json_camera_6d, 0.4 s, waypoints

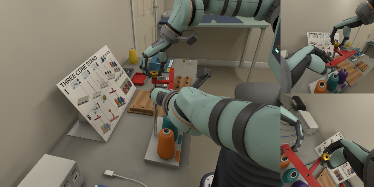R 45 -64 598, 8 83 55, -100 6 4, 21, tips 12 23 104, 20 56 105, 5 57 105. L 84 7 540, 40 5 91, 89 20 -40, 15, tips 13 -23 105, 20 -51 106, 6 -50 105. Base. Camera 587, -7 -83 -55
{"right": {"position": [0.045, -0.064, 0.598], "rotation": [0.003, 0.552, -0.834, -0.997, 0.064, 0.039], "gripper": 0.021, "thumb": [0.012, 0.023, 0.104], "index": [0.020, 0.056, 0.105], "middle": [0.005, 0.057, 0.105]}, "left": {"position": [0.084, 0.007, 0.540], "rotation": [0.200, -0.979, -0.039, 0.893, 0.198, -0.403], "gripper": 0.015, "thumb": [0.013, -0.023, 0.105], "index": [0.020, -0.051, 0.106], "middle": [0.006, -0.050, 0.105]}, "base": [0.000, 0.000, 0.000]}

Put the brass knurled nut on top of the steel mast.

{"right": {"position": [0.044, -0.064, 0.599], "rotation": [-0.744, 0.416, -0.523, -0.664, -0.365, 0.653], "gripper": 0.007, "thumb": [0.013, 0.033, 0.102], "index": [0.019, 0.050, 0.104], "middle": [0.005, 0.051, 0.103]}, "left": {"position": [0.084, 0.008, 0.540], "rotation": [0.200, -0.979, -0.039, 0.893, 0.199, -0.403], "gripper": 0.000, "thumb": [0.013, -0.032, 0.103], "index": [0.019, -0.046, 0.104], "middle": [0.006, -0.046, 0.104]}, "base": [0.000, 0.000, 0.000]}
